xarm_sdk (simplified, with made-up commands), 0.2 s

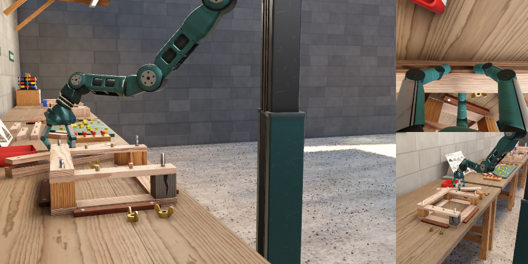R 621 -85 59, -1 1 -100, -95 -31 1, 60, tips 0 -35 151, 30 17 151, -40 23 152. Base. Camera 173 1365 306, -2 -99 -13, -100 2 0
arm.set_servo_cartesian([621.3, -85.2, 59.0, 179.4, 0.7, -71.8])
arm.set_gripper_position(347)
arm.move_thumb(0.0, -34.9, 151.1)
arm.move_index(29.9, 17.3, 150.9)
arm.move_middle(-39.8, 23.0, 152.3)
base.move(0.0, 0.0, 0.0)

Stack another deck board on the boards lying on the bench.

arm.set_servo_cartesian([621.5, -84.3, 43.9, 179.9, 0.4, -71.9])
arm.set_gripper_position(262)
arm.move_thumb(0.0, -28.4, 149.5)
arm.move_index(20.8, 12.1, 148.6)
arm.move_middle(-20.6, 11.3, 147.3)
base.move(0.2, 0.0, 0.0)
